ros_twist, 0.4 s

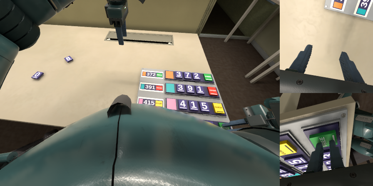R 138 -366 42, 12 45 -88, -97 25 0, 14. L 548 3 206, 1 0 -100, -97 26 -1, 58. Base. Head -8 58. Camera 97 -7 448, 53 -8 -84, -14 -99 0

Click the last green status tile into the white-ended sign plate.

right_twist: {linear: {x: 0.005, y: 0.001, z: 0.036}, angular: {x: 0.02, y: -0.03, z: 0.00}}
right_gripper: {position: 0.014}
left_twist: {linear: {x: 0.000, y: 0.000, z: 0.000}, angular: {x: 0.00, y: 0.00, z: 0.00}}
left_gripper: {position: 0.058}
cmd_vel: {linear: {x: 0.000, y: 0.000}, angular: {z: 0.000}}
head: {pan: 0.00, tilt: 0.00}
